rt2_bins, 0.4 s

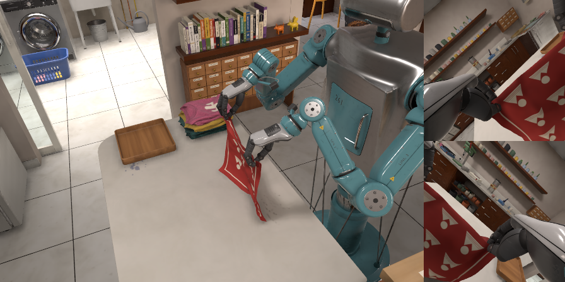R 493 -168 264, 26 3 -97, 97 0 26, 0, tips 15 45 122, 22 56 125, 4 52 124. L 507 74 251, 26 -6 -96, -96 9 -26, 0, tips 15 -45 122, 19 -57 125, 4 -55 124. Base. Camera 833 735 899, -23 -76 -61, -94 34 -7

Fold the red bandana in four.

0 121 133 155 128 122 135 255 128 128 128 128 128 128 128 128 128 114 133 151 127 124 134 255 128 128 128 128 128 128 128 128 128 128 128 128
